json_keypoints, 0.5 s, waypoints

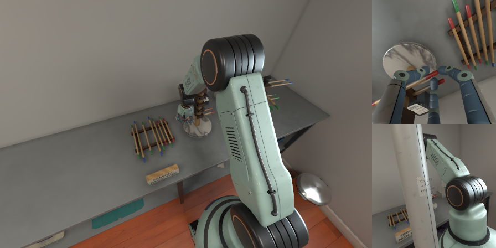R 562 -23 132, 18 0 -98, 87 47 16, 20, tips 0 -18 147, 16 9 147, -16 9 146. Base. Head -22 50. Camera 39 181 766, 59 -24 -77, -38 -93 0
{"arm": {"points": [540.2, -22.8, 250.2, 544.1, -32.3, 129.0, 579.1, -13.3, 135.3], "thumb": [0.0, -18.3, 146.8], "index": [15.7, 9.3, 146.9], "middle": [-15.6, 9.0, 146.3]}, "base": [0.0, 0.0, 0.000], "head": [-0.386, 0.878]}

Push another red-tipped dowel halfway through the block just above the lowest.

{"arm": {"points": [539.3, -16.2, 250.2, 543.1, -25.8, 128.9, 578.4, -6.6, 135.3], "thumb": [0.0, -18.2, 146.8], "index": [15.9, 9.2, 146.3], "middle": [-16.3, 9.1, 146.9]}, "base": [0.0, -0.1, 0.000]}
